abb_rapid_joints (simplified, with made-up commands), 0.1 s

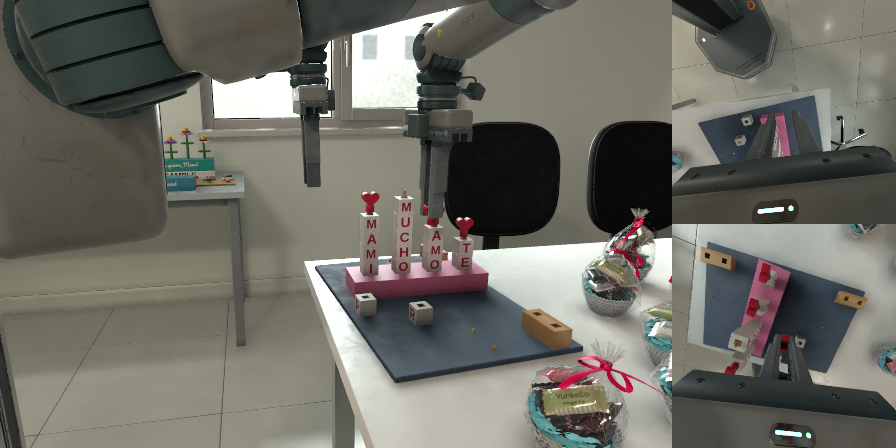R joints 106 17 -108 101 -77 75 87, 569 -23 964, -1 0 -100, -14 -99 0, 12. L joints 127 35 -125 134 105 -61 66, 439 160 1002, 2 -1 -100, 35 94 -1, 31. Torso joints 687. Base. Camera 20 -628 1151, 49 83 -26, 86 -51 0
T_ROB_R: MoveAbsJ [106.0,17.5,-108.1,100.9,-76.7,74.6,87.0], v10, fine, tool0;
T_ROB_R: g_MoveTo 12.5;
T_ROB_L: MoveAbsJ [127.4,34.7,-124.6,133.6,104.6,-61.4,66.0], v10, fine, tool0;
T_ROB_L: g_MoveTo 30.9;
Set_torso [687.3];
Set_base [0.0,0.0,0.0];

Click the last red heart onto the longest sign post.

T_ROB_R: MoveAbsJ [109.0,10.8,-105.7,93.8,-70.6,77.2,96.1], v400, fine, tool0;
T_ROB_R: g_MoveTo 0.2;
T_ROB_L: MoveAbsJ [127.4,39.5,-126.3,139.3,100.6,-62.3,68.1], v300, fine, tool0;
T_ROB_L: g_MoveTo 70.9;
